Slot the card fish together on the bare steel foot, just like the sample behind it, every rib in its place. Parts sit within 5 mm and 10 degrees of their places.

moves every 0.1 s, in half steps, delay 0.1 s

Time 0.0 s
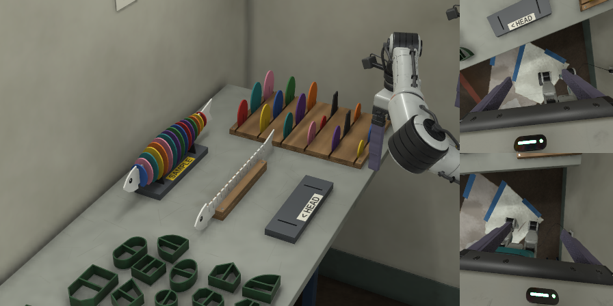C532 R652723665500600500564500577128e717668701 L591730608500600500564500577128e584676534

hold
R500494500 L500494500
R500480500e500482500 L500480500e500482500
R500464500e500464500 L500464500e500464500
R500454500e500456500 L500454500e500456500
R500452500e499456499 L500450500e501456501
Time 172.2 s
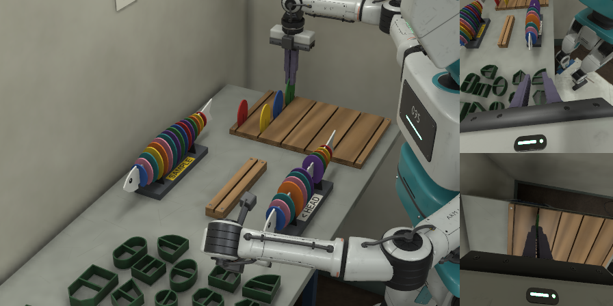C532 R547766766500600500589500454004e615699735 L512749543522571567595500470030e572702487

R499472499e500506500
R500450494e500502500
R500434480500498500500
R500434446500486500500
R499442411500472500500
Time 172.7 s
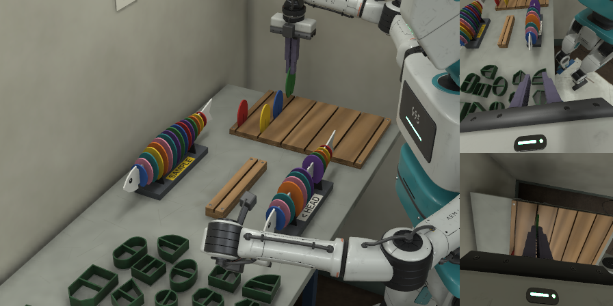C532 R547752760500600500591501458004e617699735 L512748543522571567595500469030e572702487

R498458390499464499500
R500472380499458499500e506506500 Le501500501
R500480377499454499500e499508499
R498482376497452500500
R498484373496452499500
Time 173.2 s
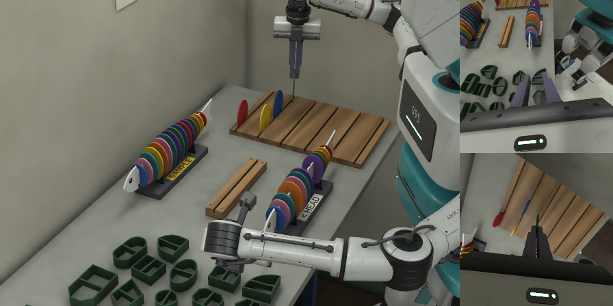C532 R547744731499600501600501492004e619700735 L512748543522571567595500469030e572702487

R498484373497454497500
R500484374497454497500
R500484374496452499500
R498484373497454500500
R498484373499454499500
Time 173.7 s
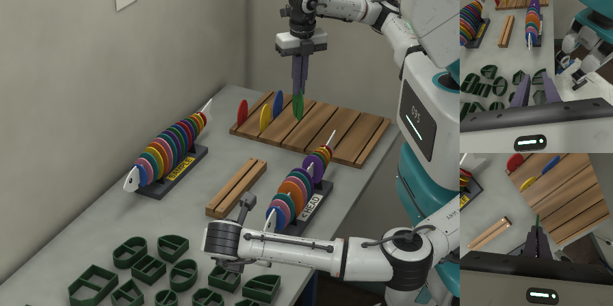C532 R547739697499600501593500536004e609698734 L512749543522571567595500469030e572702487

R498484373499452499500
R498484373496452499500e404472468
R498484373496454499500
R497482374497454500500
R497488374499454499500
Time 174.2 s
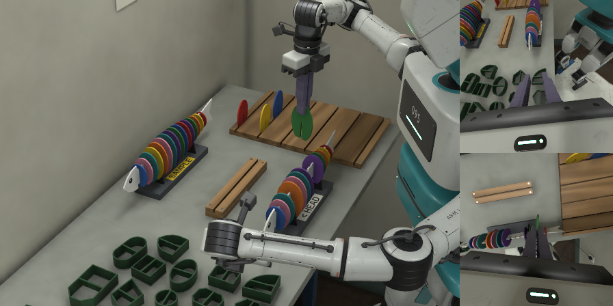C532 R546734659499600501565500576004e577690723 L512749543521571567595500469030e572702487

R500494377499458499500e402470423
R500504394497474500500e426474430
R501516418497488500500
R500524452
R499524479497498500500
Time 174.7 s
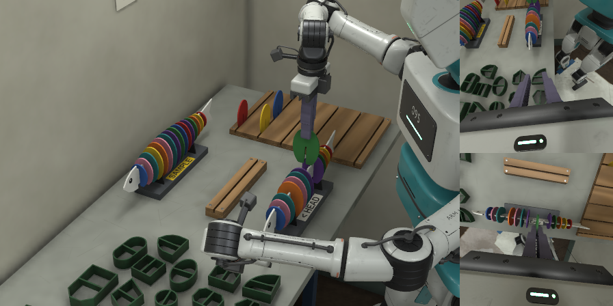C532 R547736634500600500547500588004e557685706 L512749543522571567595500470030e572702487

R500514494
hold
hold
R497510500
R497520500
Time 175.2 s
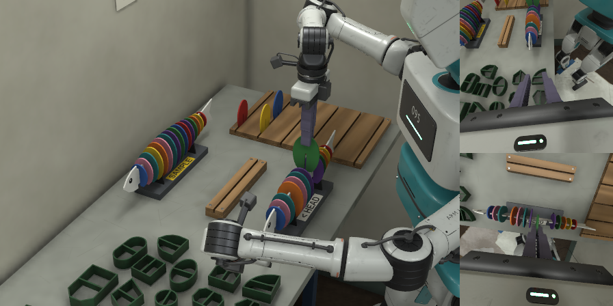C532 R546738633500600499546501589004e557686706 L512749543521571567595500470030e572702487

R499526501
R499528501
R500530500
R500532500
R500532500
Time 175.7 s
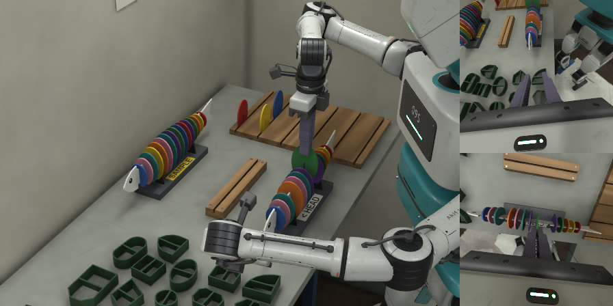C532 R546746633500600500546500589004e557690707 L512749543521571567595500470030e572702487

R500532500
R500532500
R500532500
R500532500
R500530500
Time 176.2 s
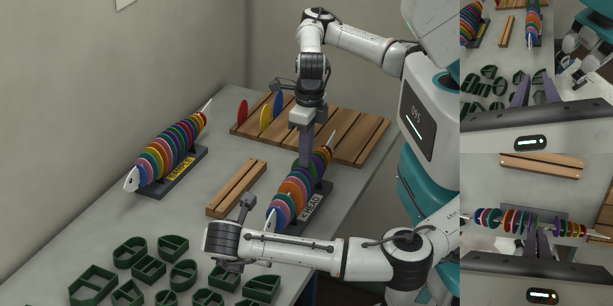C532 R546755633500600500546500589004e557694708 L512749543521571567595500470030e572702487

R500526500
R500520500
R500510500
hold
R500504500
hold
R500500500
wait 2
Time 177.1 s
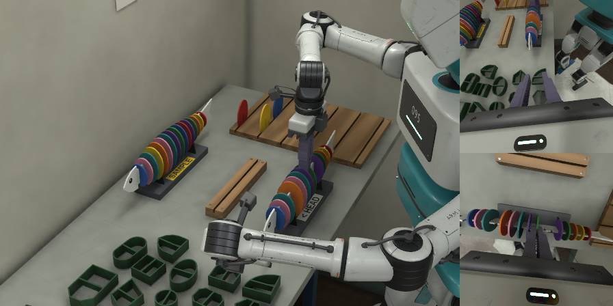C532 R546759633500600500546500589004e557696708 L512749543522571567595500470030e572702487

hold
R500500500500500500510
R500500500500500500509
hold
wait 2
R500492500
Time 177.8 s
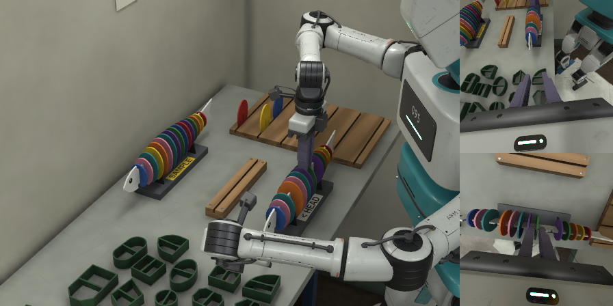C532 R546759633500600500546500589013e557696708 L512749543521571567595500470030e572702487

R500480500
R500458500
R500436503500500500508
R497434528500506500500
R495446561501516499500
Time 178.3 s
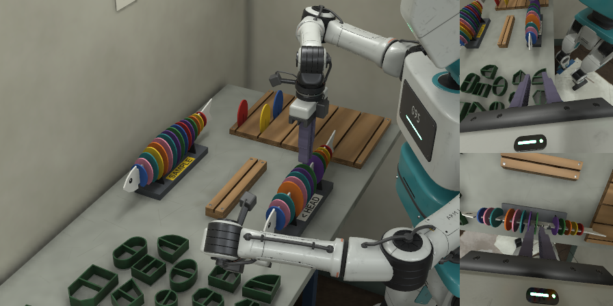C532 R546746636500600499548501588021e559691709 L512749543522571567595500470030e572702487

R495466592501530499500
R492488612500544500500
R490504622500552500500
R490510622501554499500
R490512622503554500500
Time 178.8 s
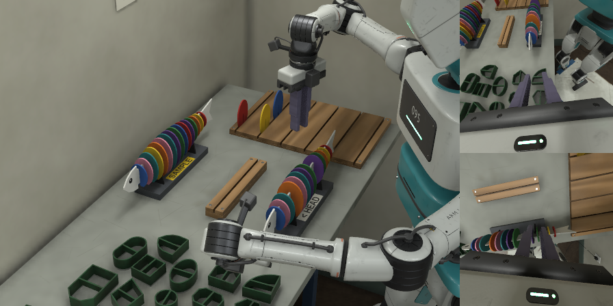C532 R544742663500600499576501565021e578693725 L512749543521571567595500470030e572702487

R490514622503554500500
R490514622501554499500
R490514622503554500500
R490512622501554501500
R490512622501554501500
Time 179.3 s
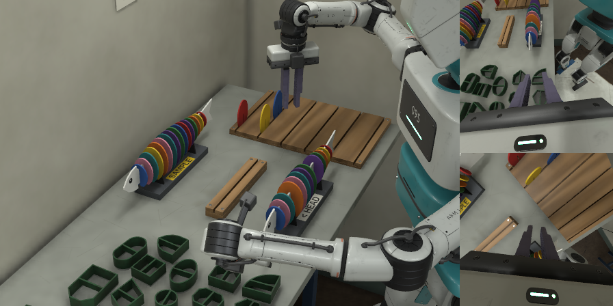C532 R541746700500600499599500512021e605698734 L512749543521571567595500470030e572702487

R489514623503554500500
R488514622503554500500e523506503
R488516619501552501500e513506502
R488520616501550501500e504502501
R491528599503536500500e499500501
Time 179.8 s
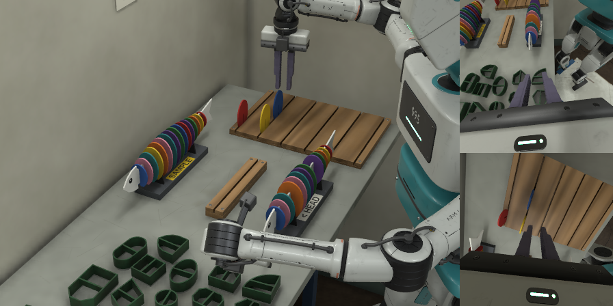C532 R538751734500600499592499462021e612699735 L512748543521571567595500470030e572702487

R491536576503520500500e496500501
R493534547e496500501
R494528520e499500501
R497516506e501500501
Re501500501
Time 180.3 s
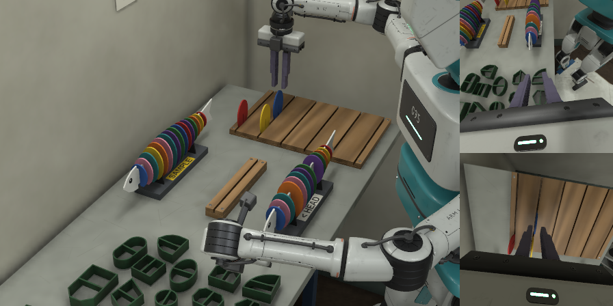C532 R537758746500600499589499454021e611699735 L512749543521571567595500470030e572702487

R499500499
hold
hold
hold
R497510500
R496520499
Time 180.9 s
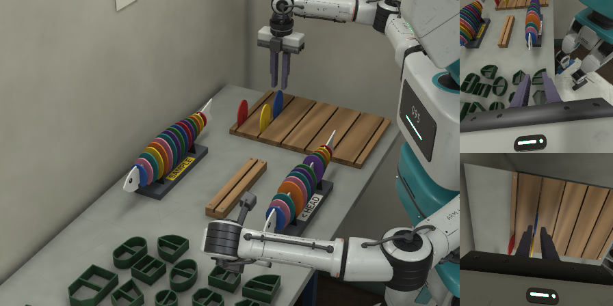C532 R537759746500600500589500454021e611699735 L512749543521571567595500470030e572702487

R499530499
R500534500
R500526500
R500516500
hold
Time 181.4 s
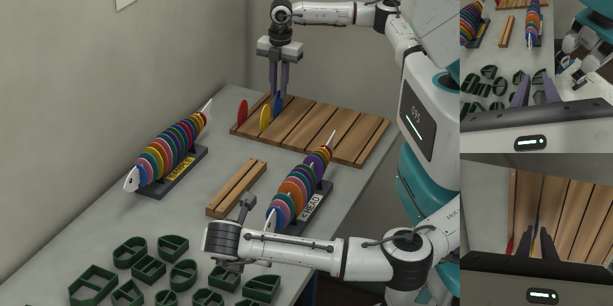C532 R536766746500600500589500454021e611699735 L512749543522571567595500470030e572702487

R500502500
R500500500500500500480
hold
hold
hold
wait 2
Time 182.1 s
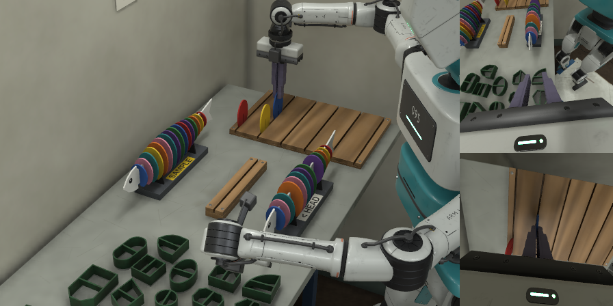C532 R536767746500600500589500454004e611699735 L512749543521571567595500470030e572702487

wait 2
R500486500
R501470499
R500448492
R503432477500496500500
R506432443500480500500
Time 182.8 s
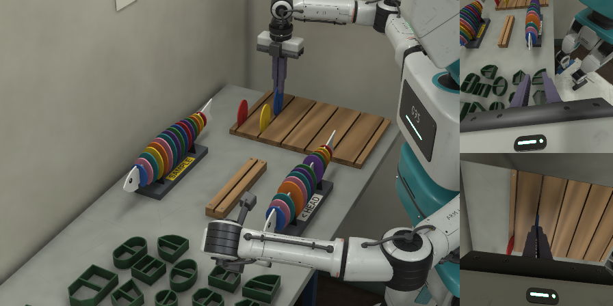C532 R537760745500600500589500454004e611698735 L512749543522571567595500470030e572702487

R511440408499460499500
R514454386499448499500
R514468377499444499500
R514476374499444499500
R512480373499442499500
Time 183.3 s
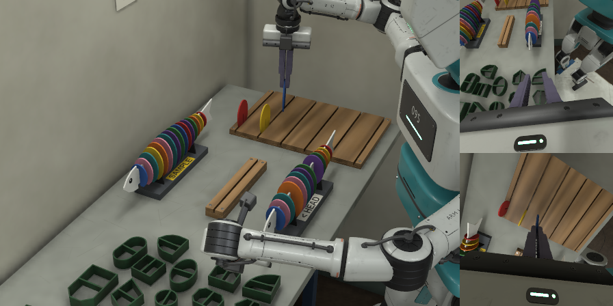C532 R540744716499600501600501495004e609698735 L512749543522571567595500469030e572702487

R514480374499442499500
R514480374497442497500
R514480371497442497500e429486485 Le499500499
R514478371497442500500e424478477
R512478373497442500500
